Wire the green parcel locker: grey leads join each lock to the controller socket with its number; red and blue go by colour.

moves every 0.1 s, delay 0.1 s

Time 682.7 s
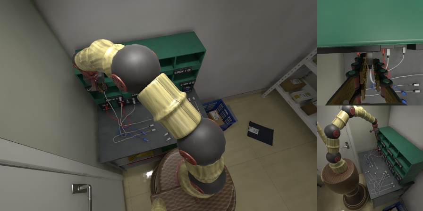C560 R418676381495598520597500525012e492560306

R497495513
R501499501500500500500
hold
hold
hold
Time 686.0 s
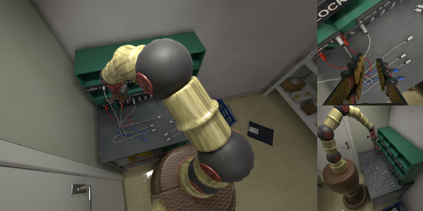C560 R458690367506598518593501464025e509553299

R554539502500524500500
R553539503501524500500
R552540503501524500500
R552539504501524500500
R552539504500524499500
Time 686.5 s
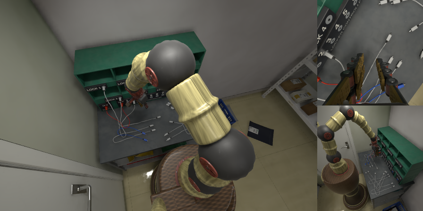C560 R482710369512598514573501431025e512559307

R549539503501522499500
R542540502501519500500
R530536501501514500500
R515527501
R505516500
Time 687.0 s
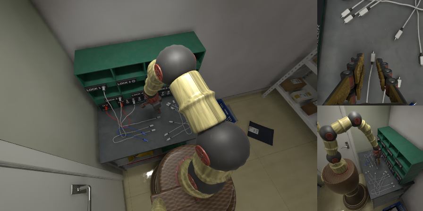C560 R504731370516598509543501410025e516571318

R501506500
hold
hold
R501498500
hold
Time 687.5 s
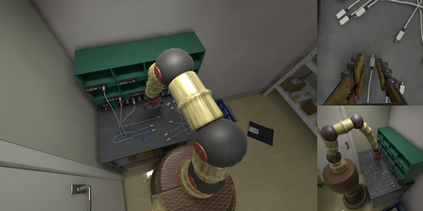C560 R506735371517598509542501409025e516575321

R500498500
R500498500
hold
hold
R498506497500502500500
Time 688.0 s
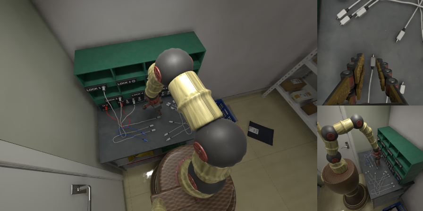C560 R505735371517598509542501409025e515575321

R495513494500505500500
R492522491500507500500
R490525492500507501500
R493524492500505501500
R497519496500503501500
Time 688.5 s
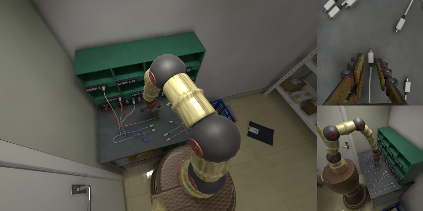C560 R501745368517598507533501406025e512581323

R500515498
R502512499500500500475
R501506499
R501501499
hold
